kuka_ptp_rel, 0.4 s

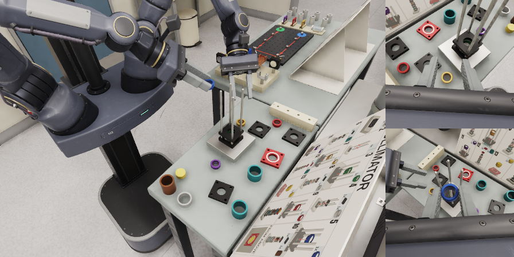R joints -20 28 28 111 108 -19 51, 440 128 250, 51 58 -64, 75 -66 0, 29. L joints 52 17 23 123 58 29 52, 444 270 120, 58 -49 -65, -64 -76 0, 38. Torso joints 584. Base. Camera 834 -220 630, -56 41 -72, 67 74 -9

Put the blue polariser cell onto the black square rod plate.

R: PTP_REL {A1 -0.89, A2 3.41, A3 -0.17, A4 -3.75, A5 -0.28, A6 -1.09, A7 -0.66}
R: GRIP(0.0)
L: PTP_REL {A1 -0.03, A2 0.05, A3 -0.01, A4 -0.05, A5 -0.04, A6 -0.02, A7 0.05}
